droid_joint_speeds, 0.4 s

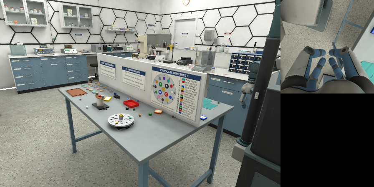R joints -17 -73 -19 129 0 70 25, 219 279 982, 0 0 -100, 42 91 0, 20, tips 0 -20 157, 20 0 157, 0 20 157, -20 0 157. Torso joints 536. Base. Camera -966 -59 1407, 59 74 -33, 78 -62 2

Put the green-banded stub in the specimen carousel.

[0.00, 0.06, 0.09, -0.07, 0.00, -0.02, -0.07, 0.87, 0.000, 0.000, 0.000, 0.000, 0.000, 0.000, 0.000, 0.000, 0.000, 0.000, 0.000, 0.000, 0.000, -0.001, 0.000, 0.002]
